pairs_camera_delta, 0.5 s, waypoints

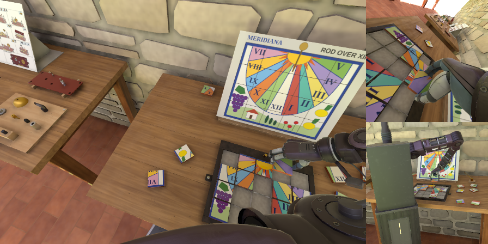R 317 131 522, 0 56 83, -93 -30 20, 52, tips 13 6 105, 20 70 105, 5 71 106, -8 35 48, -18 35 44. Base. Camera 1432, 0 -56 -83

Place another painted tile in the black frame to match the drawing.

position x=+25 y=+35 z=+22 rotation rx=-0.6 ry=-0.9 rz=-1.4 grip=-15 thumb thumb_x=+1 thumb_y=+8 thumb_z=+0 index index_x=+0 index_y=-5 index_z=+0 middle middle_x=+0 middle_y=-3 middle_z=+0 ring ring_x=+0 ring_y=-1 ring_z=+0 little little_x=+0 little_y=+0 little_z=-1
